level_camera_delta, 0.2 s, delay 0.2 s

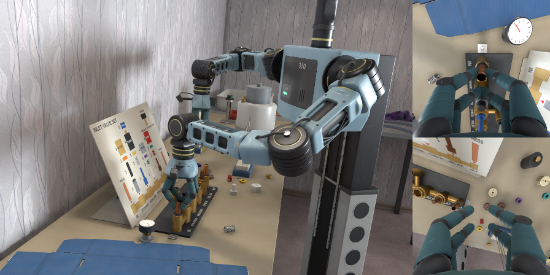R -2 347 1435, 0 100 0, -12 0 99, 23, tips 19 -20 131, 19 20 131, -19 20 131, -19 -20 131. L -39 463 1034, 1 100 0, -97 1 22, 7, tips 19 12 129, 19 -11 130, -19 -4 128, -19 4 128. Base. Camera 1348, 2 25 97, 100 -7 0

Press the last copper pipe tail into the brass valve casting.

R499500500500500500501t500500500i500500500m500500500r500499501 L500514500500500499493t500463471i500549446m500542452r500458451
